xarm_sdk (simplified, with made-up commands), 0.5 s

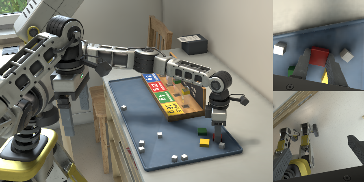R 260 -292 1177, 0 0 -100, 0 -100 0, 110. L 603 120 872, -1 0 -100, -2 -100 0, 31. Base. Camera 548 -1032 1624, -17 88 -45, 99 16 -6
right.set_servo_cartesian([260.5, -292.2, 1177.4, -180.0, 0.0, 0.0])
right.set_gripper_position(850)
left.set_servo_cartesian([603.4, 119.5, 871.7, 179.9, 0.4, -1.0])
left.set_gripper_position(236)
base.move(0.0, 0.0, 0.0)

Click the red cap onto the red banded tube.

right.set_servo_cartesian([260.4, -292.2, 1177.4, -180.0, 0.0, 0.0])
left.set_servo_cartesian([576.9, 170.1, 948.1, 179.9, -0.1, 0.9])
left.set_gripper_position(140)
base.move(0.1, 0.1, 0.0)
